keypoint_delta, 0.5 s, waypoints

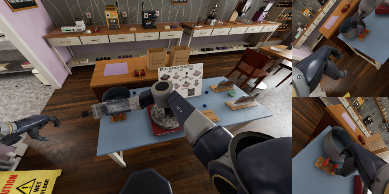R -228 569 398, 11 98 14, -21 -11 97, 32, tips 15 14 125, 15 77 126, 6 43 74, -10 40 66, -21 39 60. L -448 450 195, 0 100 0, -14 0 -99, 49, tips 15 -15 125, 24 -79 125, 6 -79 125, -10 -40 66, -21 -39 60. Base. Camera 687, 0 73 68, 100 0 0

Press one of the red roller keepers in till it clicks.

R478538496506498514509499498t500506499i500495500m500500499r500500500l500499500 L500500500500500505499500496t500500500i500500500m500500500r500500500l500500500 B500500500
